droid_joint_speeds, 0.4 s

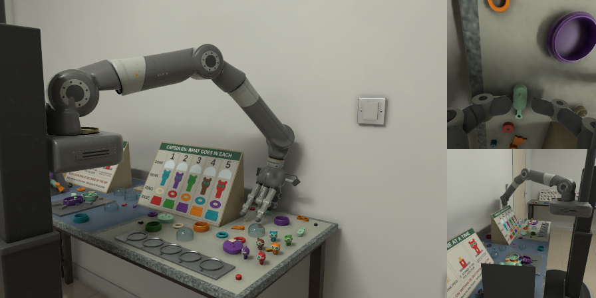R joints 19 70 1 65 -9 60 132, 689 -179 15, -7 14 -99, -99 -15 5, 26, tips 0 -26 158, 30 123 159, 0 24 160, -30 122 159. Torso joints 855. Base. Camera -376 -929 441, 73 67 -15, 67 -74 1

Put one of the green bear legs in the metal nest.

[0.00, 0.01, 0.00, -0.01, 0.00, 0.00, 0.00, 0.84, 0.000, 0.005, 0.000, 0.000, 0.000, 0.000, 0.000, -0.005, 0.000, 0.000, 0.000, 0.000, 0.000, 0.000, 0.000, 0.000]
